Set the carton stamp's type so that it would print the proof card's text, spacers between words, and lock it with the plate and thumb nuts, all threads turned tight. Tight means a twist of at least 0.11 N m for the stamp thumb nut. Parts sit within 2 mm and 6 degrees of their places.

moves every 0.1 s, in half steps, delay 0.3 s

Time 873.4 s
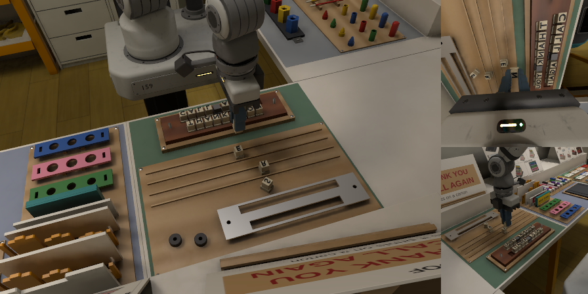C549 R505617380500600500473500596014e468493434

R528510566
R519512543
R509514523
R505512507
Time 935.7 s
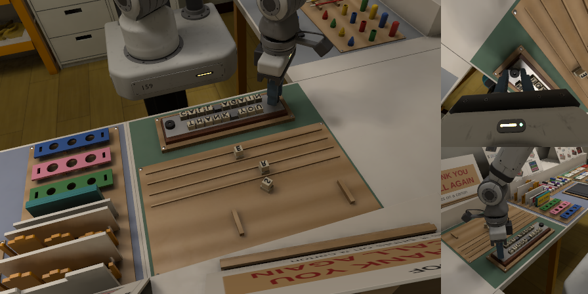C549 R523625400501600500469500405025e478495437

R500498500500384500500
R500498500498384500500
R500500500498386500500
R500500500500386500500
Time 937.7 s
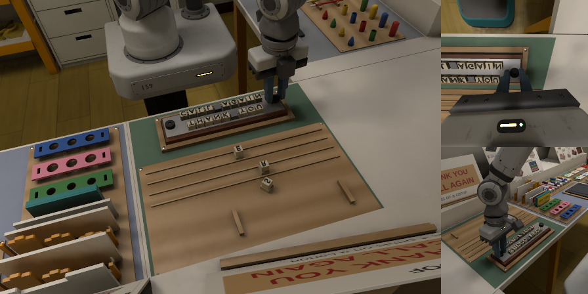C549 R523625400501600500596499528020e478495437

R500500500500614500500
R498500502500616500500
R498500502500616500500
R500500500500614500500
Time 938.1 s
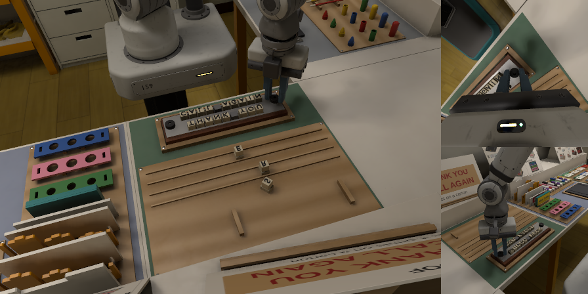C549 R523625400501600500586499450020e478495437

R500500500500614500500
R502500500500616500500
R500500500500616500500
R500500500500614500500
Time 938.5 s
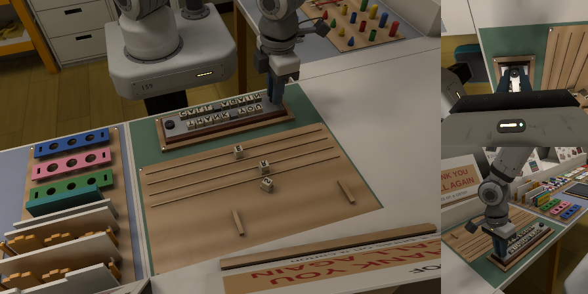C549 R523625400501600500519500402020e478495438

R500500500500614500500
R500500500500610500500
R500500500500584500500
R500500500500556498500
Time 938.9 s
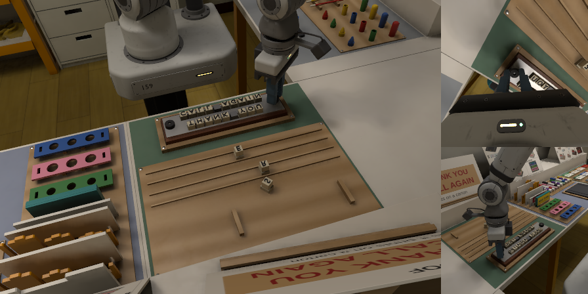C549 R523625400500600500439500421020e478495438

R500500500500542498500
R502500500500538500500
R502500500500536500500
R500500500500542500500
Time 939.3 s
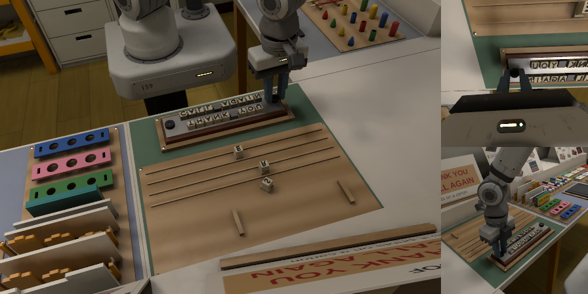C549 R523625400500600500404500472020e478495437

R500500500500570500500
R500500500500598500500
R500500500500612498500
R500502500500614498500
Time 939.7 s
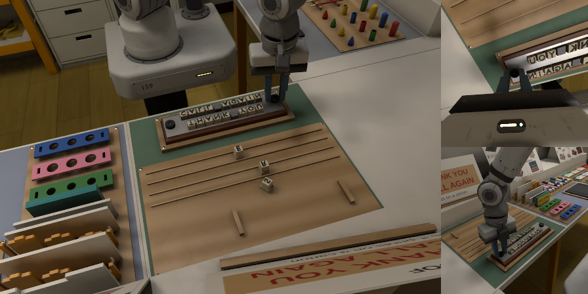C549 R523625400500600500400500501020e478495437

R500502500500614500500
R500502500500614500500
R500502500500616500500
R500502500500612500500
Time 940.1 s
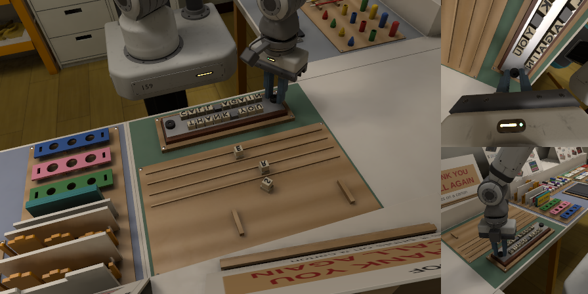C549 R523625400500600500437500578020e478495437

R500502498500596500500
R500502498500574500500
R500502500500542500500
hold
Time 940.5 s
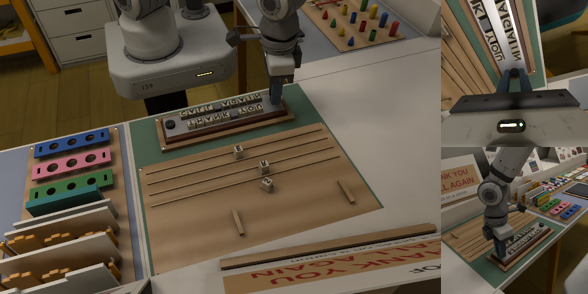C549 R523625400501600500514500599020e478495437

hold
hold
R500502500500494500510
R500502500500484500505
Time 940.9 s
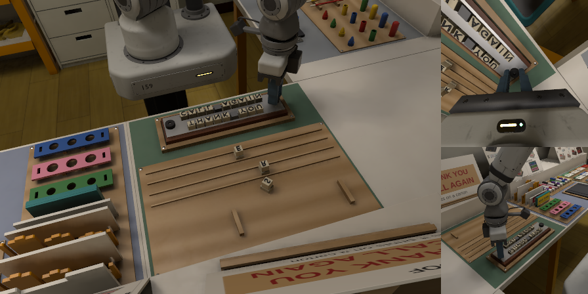C549 R523625400501600500540500592020e478495437

R500502500500458500500
R500502500500430500500
R500500500500406500500
R500498500500392500500
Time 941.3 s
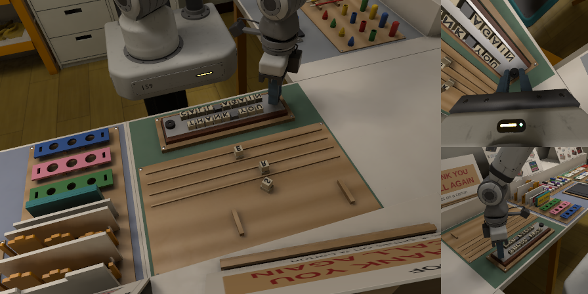C549 R523625400500600500526500596025e478495437

R500498500500386500500
R500500500500384500500
R500500500500384500500
R500500500500386500500
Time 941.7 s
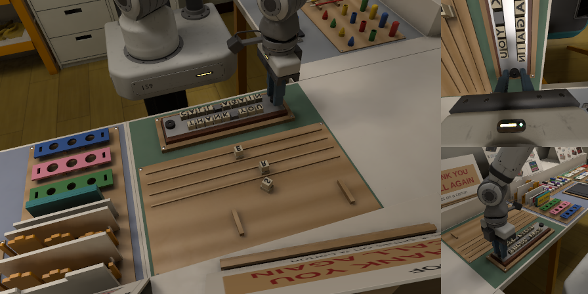C549 R523625400500600500463500593025e478495437

R500500502500386500500
R500500502500386500500
R500498500500386500500
R500498500500384500500
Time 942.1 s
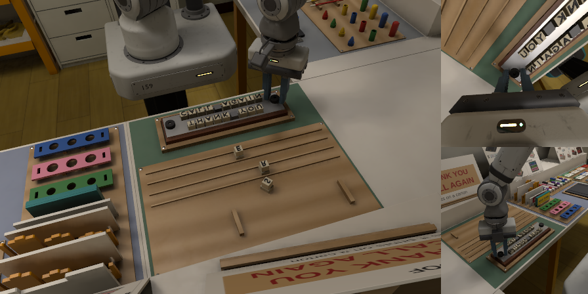C549 R523625400500600500403500523025e478495437

R500500500500384500500
R500500500500386500500
R500500500500386500500
R500500500500384500500
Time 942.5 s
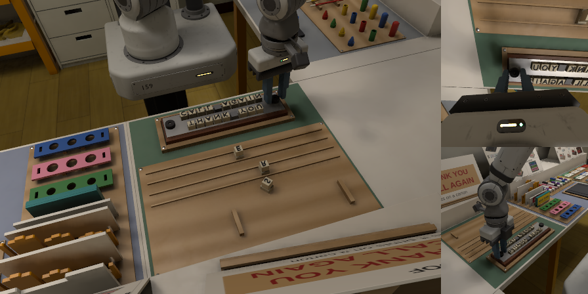C549 R523625400501600500419501442025e478495437

R500500500500384500500
R498500500500386500500
R498500500498386500500
R500498500498386500500
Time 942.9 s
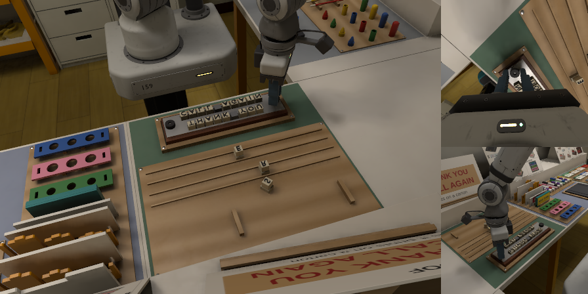C549 R523625400501600500480501402025e478495437

R500498500500384500500
R500500500500384500500
R500500500500386500500
R500500500500386500500
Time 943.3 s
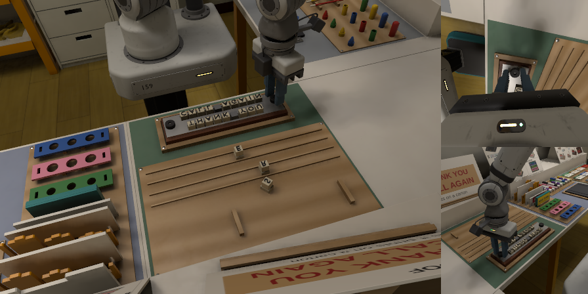C549 R523625400501600500560500420025e478495437

R500500500498386500500
R500500500498388500500
R500498500500404500500
R500500500500426500500
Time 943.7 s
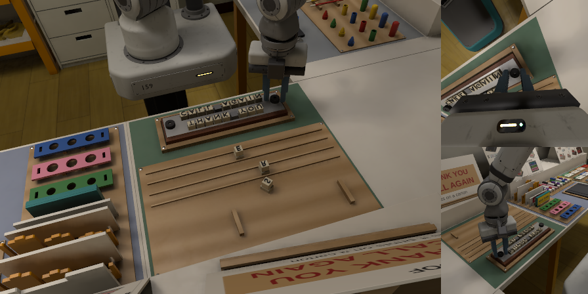C549 R523625400501600500600499492025e478495437

R500500500500458500500
hold
hold
hold
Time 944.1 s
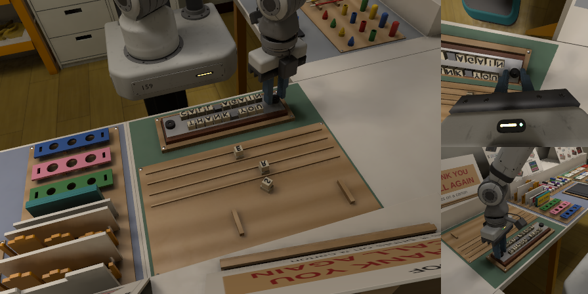C549 R523625400501600500584500554025e478495437

R500500500500506500475
R500500500500516500500
R500500500500542500500
R500500500500568500500
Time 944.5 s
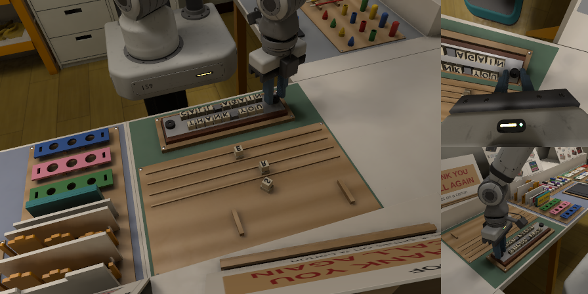C549 R523625400501600500584499555025e478495437

R500500500500592500500
R500500500500608500500
R500500500500614500500
R498500500500614500500
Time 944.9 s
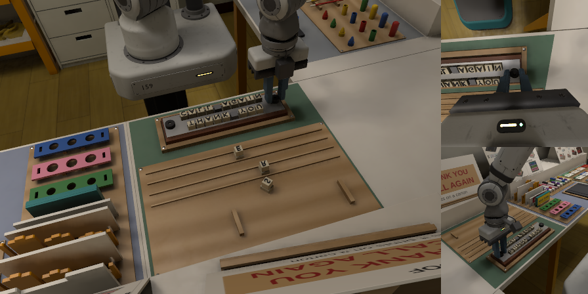C549 R523625400501600500598499520019e478495437

R498500500500614500500
R498500500500610500500
R500500500500584500500
R500500500500556500500
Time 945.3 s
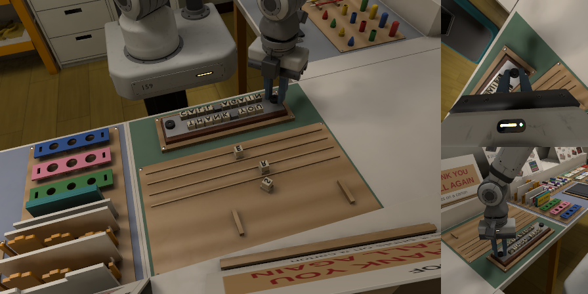C549 R523625400500600500581500441019e478495437

R500500500500542500500
R500500500500538500500
R500500502500538500500
R500500502500542500500
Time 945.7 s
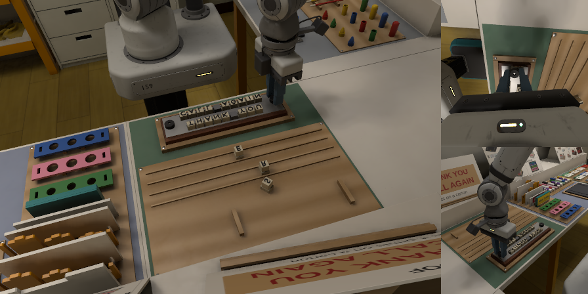C549 R523625400500600500533500406019e478495437

R500500500500568498500
R500500500500598498500
R500500500500612500500
R500500500500608500500
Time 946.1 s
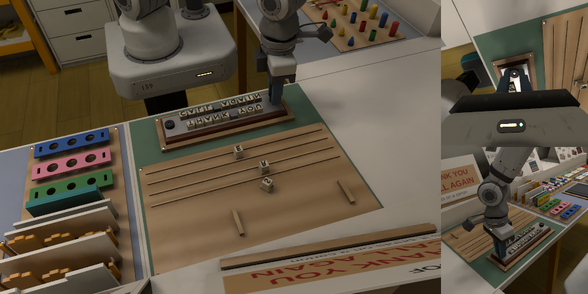C549 R523625400500600500505500400019e478495437

R500500500500584500500
R500500500500556500500
R502500500500540500500
R502500500500538500500
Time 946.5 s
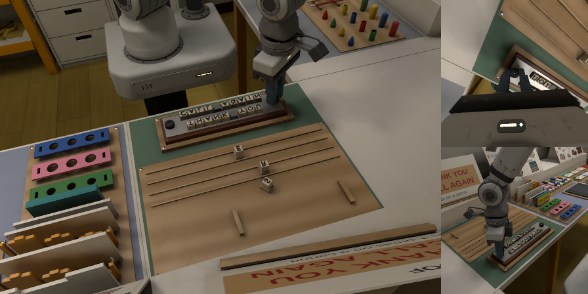C549 R523625400501600500430500429019e478495437

R500500500500538500500
R500500500500542500500
R500500500500568500500
R500500500500598500500
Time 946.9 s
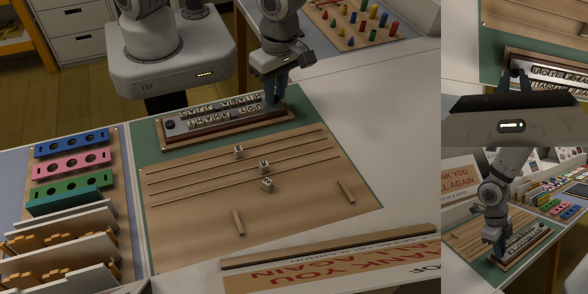C549 R523625400500600500412500452019e478495437

R500500500500612500500
R500500500500614500500
R500500500500616500500
R500500500500616500500
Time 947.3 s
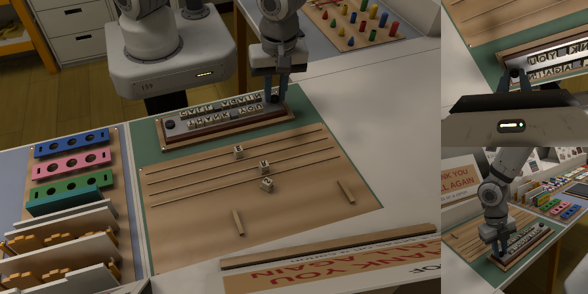C549 R523625400500600500400500504019e478495437

R502500500500614500500
R502500500500614500500
R500500500500616500500
R500500500500612498500
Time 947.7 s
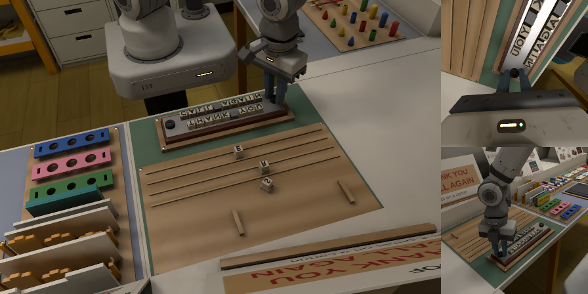C549 R523625400500600500437500578019e478495437

R500500500500596500500
R500500500500574500500
R500500500500542500500
hold
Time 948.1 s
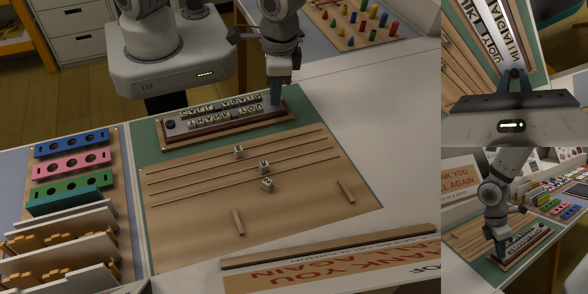C549 R523625400501600500522500598019e478495437

hold
hold
R500500500500494500510
R500500500500484500506
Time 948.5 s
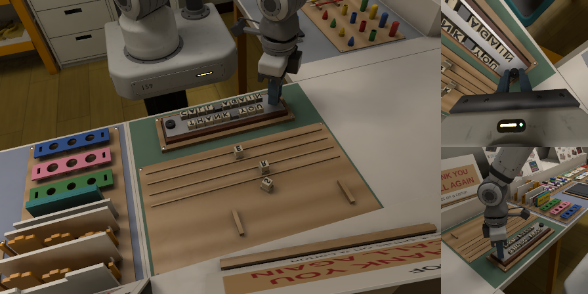C549 R523625400500600500540500592019e478495437

R500500500500458500500
R500500500500432500500
R500500500500408500500
R500500500500392500500
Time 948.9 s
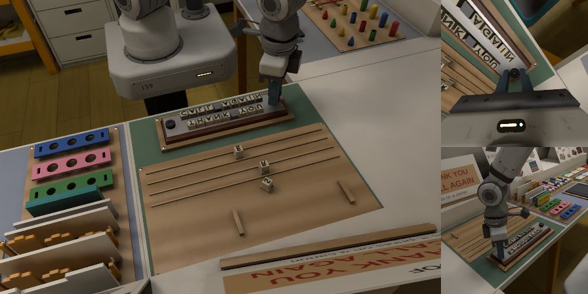C549 R523625400500600500531500595025e478495437

R500500500500386500500
R500500500500386500500
R500500500500386500500
R500500500500384500500
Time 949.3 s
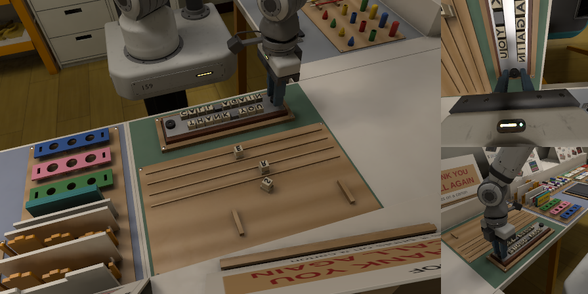C549 R523625400500600500462500593025e478495437

R500498500500384500500
R500498500500386500500
R500500500500386500500
R500500500500386500500
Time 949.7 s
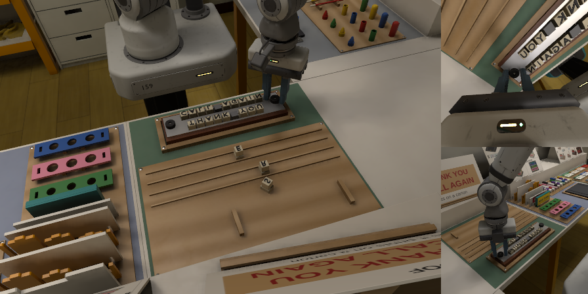C549 R523625400500600500403500522025e478495437

R500500500500386500500
R498500500500384500500
R498500500500384500500
R500500500500386500500
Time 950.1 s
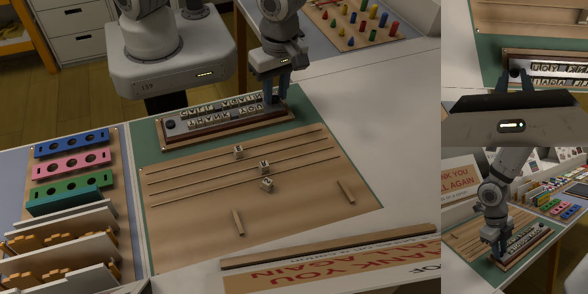C549 R523625400501600500413501451025e478495437

R500498500500386500500
R500498500500384500500
R500500500498384500500
R500500500498386500500
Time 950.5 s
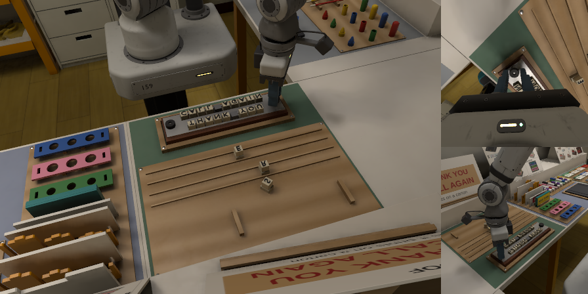C549 R523625400501600500479501402025e478495437

R500500502500386500500
R500500500500386500500
R500500500500384500500
R500498500500384500500
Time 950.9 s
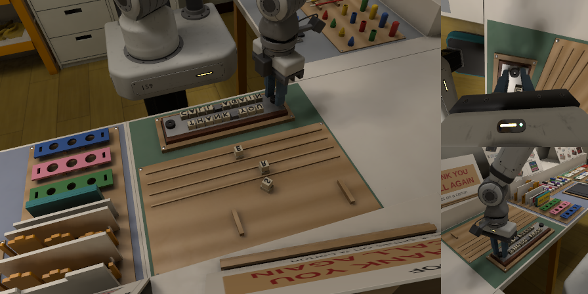C549 R523625400501600500560500420025e478495437

R500498500498386500500
R500500500498388500500
R500500500500404500500
R500500500500426500500
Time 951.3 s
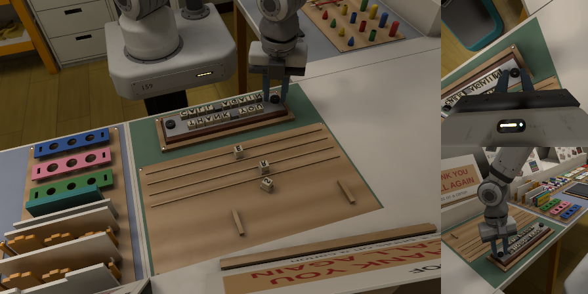C549 R523625400501600500600499492025e478495437

R500500500500460500500
R500500500500486500500
hold
hold
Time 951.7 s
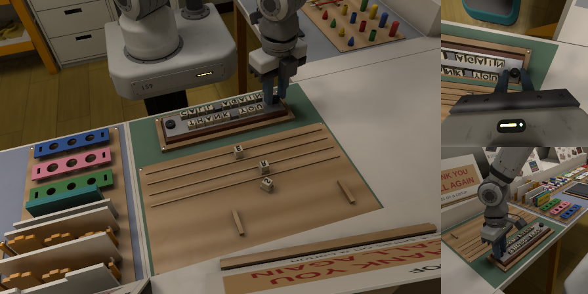C549 R523625400501600500585500553025e478495437

R500500500500506500475
R500500500500516500500
R500500500500542500500
R500498502500570500500
